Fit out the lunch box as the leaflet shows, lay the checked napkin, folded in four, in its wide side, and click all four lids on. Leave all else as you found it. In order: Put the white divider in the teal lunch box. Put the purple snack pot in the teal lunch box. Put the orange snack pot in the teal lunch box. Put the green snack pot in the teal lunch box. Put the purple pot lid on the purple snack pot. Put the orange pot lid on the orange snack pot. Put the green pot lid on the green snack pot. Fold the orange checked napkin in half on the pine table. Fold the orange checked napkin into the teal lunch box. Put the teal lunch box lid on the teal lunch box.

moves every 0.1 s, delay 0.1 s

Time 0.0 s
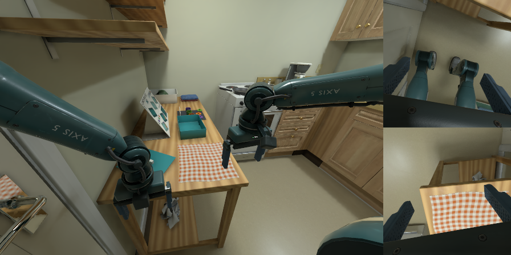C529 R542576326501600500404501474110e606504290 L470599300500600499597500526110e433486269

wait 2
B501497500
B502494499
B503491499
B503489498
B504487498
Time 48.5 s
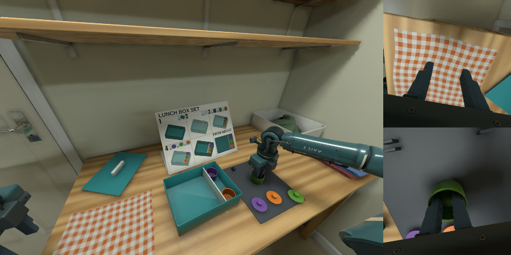C529 R574618345500600500591500542023e621549288 L410590277500600500469500595042e370524215

R500497500
R500481500
R499464499
R491455497
R480457495
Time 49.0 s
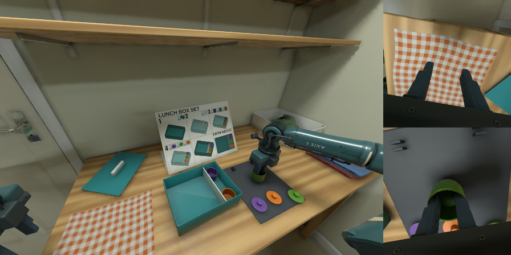C529 R574608344500600500591500541023e621547287 L410590277500600500469500595042e370524215

R464471493
R452489490
R445499488e477501529
R445501488e474500530
R448501489
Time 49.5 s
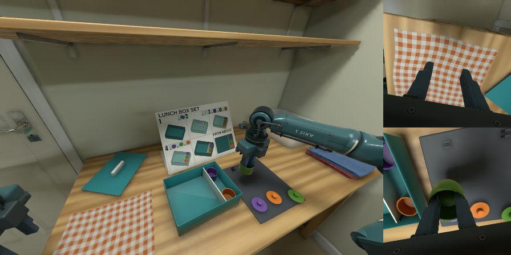C530 R551598340500600500591500541023e612547300 L410590277500600500469500595042e370524215

R453501489
R464501492
R476501495
R488500497
R496500499
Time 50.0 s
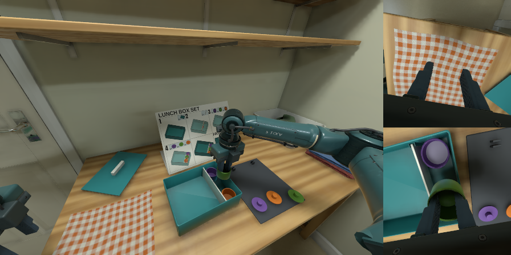C529 R531598335500600500591500541023e601548309 L410589277500600500469500595042e370524215

hold
hold
R499510502
R499521503
R499526502
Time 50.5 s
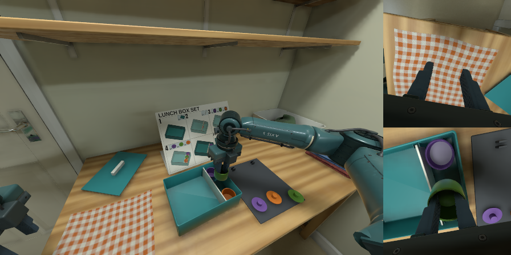C529 R530602336500600500591500541023e601549309 L410590277500600500469500595042e370524215

R500525501
R500525500
R500524500
R500519500
R500514500
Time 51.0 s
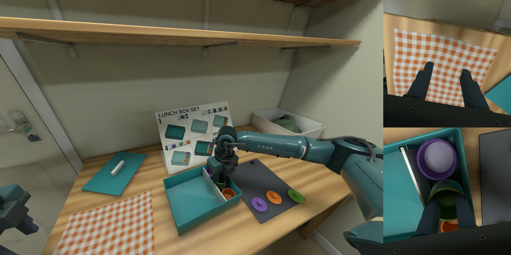C530 R530615336500600500591500542023e600554309 L410590277500600500469500595042e370524215

R500511500
R500508500
R500504500
hold
hold
R500501500500500500492
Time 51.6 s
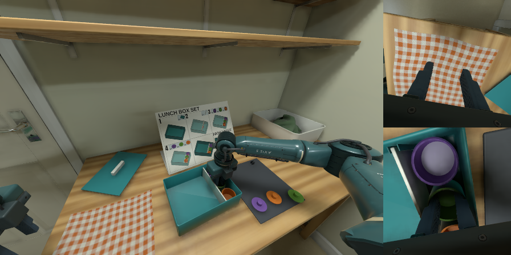C529 R530618336500600500591500542023e600556309 L410590277500600500469500595042e370524215

hold
hold
hold
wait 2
R500490500
R500473500
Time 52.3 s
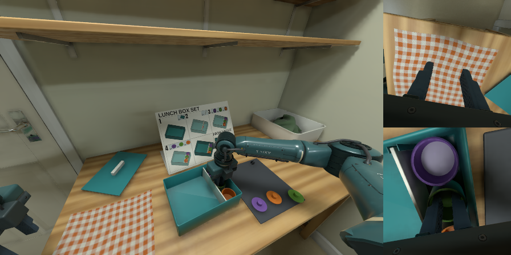C529 R530618336500600500591500542015e600555309 L410590277500600500469500595042e370524215

R504461498
R512456493
R524464486
R537480479
R546493475
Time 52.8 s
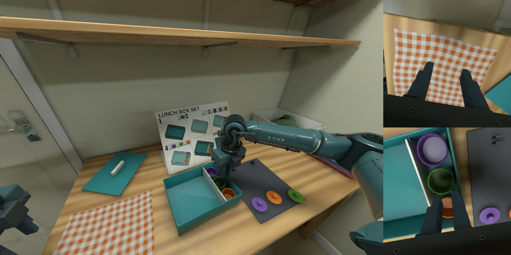C529 R538599332499600501591500541015e610548302 L410590277500600500469500595042e370524215

R549499473
R546504475
R542509476
R532515482
R518519490
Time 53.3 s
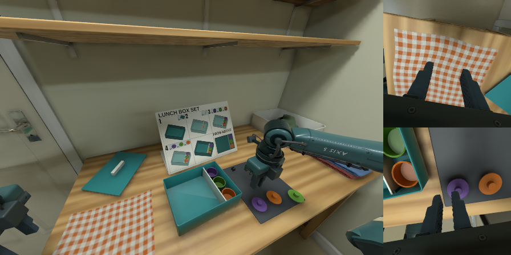C529 R562601319499600501591500541015e627545278 L410590277500600500469500595042e370524215

R507516497
R502508499
hold
hold
hold
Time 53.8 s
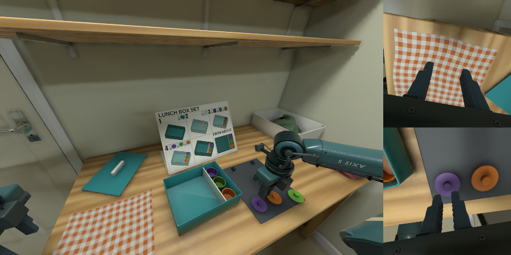C529 R565606317500600500591500542015e627545276 L410590277500600500469500595042e370524215

R499512501500500500510
R499522501
R500524501
R500521501
R500518500
